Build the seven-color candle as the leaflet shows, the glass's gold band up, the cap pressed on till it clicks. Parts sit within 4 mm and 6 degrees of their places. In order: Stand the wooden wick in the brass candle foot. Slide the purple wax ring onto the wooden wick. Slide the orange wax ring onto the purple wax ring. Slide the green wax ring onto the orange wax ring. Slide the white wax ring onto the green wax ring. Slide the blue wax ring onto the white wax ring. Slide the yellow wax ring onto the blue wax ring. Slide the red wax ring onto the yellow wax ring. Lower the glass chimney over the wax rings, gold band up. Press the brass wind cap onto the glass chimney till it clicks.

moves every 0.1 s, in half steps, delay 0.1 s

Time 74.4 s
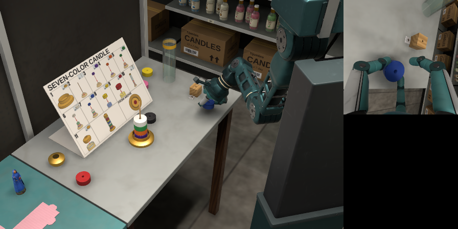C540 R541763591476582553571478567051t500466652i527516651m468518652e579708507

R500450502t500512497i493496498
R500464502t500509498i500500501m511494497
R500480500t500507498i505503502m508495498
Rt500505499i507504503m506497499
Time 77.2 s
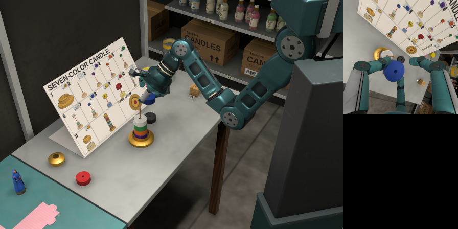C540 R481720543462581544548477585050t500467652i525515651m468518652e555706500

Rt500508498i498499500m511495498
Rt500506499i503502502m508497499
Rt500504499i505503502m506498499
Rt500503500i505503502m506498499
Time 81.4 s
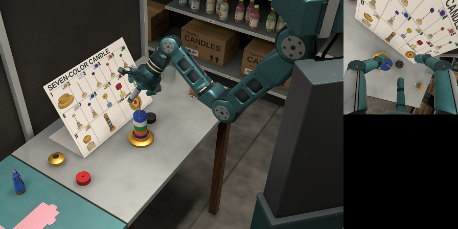C540 R473719546463582543547476585072t500456653i538522652m462522653e548702504

R548482487505516515500
R563486481509518521500
R569486480511520522500
R566486483513518522500
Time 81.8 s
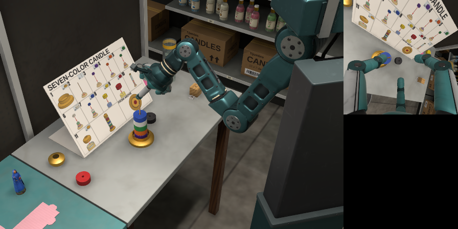C540 R483714543459575551559479578072t500456653i538522652m462522653e557707498

R554486486513516520500
R541488489512512516500
R529492493510508510500
R516496496505504505500
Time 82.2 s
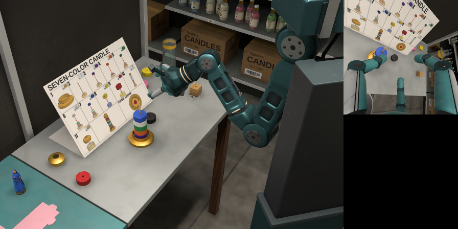C540 R494711541455565562569481570072t500456653i538522652m462522653e572712487

R506498499
hold
hold
B500500501
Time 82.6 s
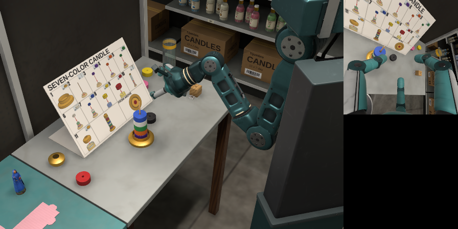C540 R495711540455563563570481569072t500456653i538522652m462522653e575713485

B500500508
B500500522
B500500539
R498500498 B500500553
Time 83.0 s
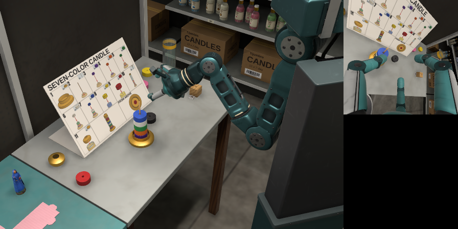C540 R492711537453564561567481572072t500456653i538522652m462522653e574713485

B500500564
B500500570
R500500498 B500500573
B500500572
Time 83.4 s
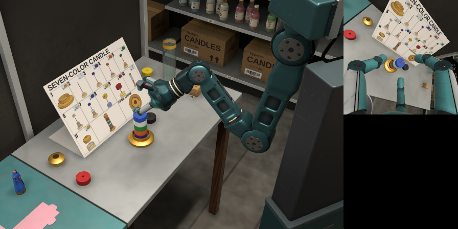C540 R479711517442564551553481583072t500456653i538522652m462522653e569713482

B500500566
B500500556
B500500544
R500500502 B500500530
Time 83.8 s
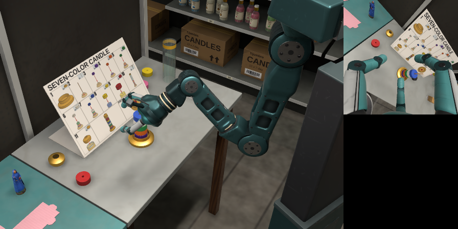C540 R471711498434564541538481590072t500456653i538522652m462522653e565713478

B500500513
R501500504 B505500502
B516500499
B528500499
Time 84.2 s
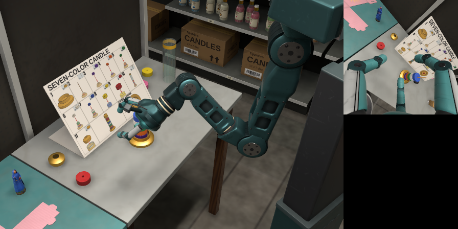C540 R469711492432563537533481592072t500456653i538522652m462522653e564713477

B540500499
B550500500
B558500500
B563500500
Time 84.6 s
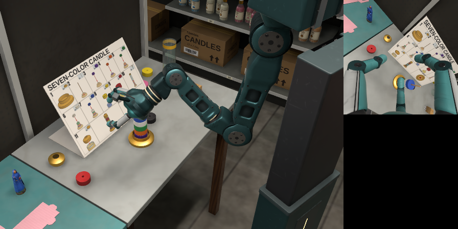C540 R457711507432563537533481592072t500456653i538522652m462522653e554713489

B566500500
B567500501
B566500501
B562500501
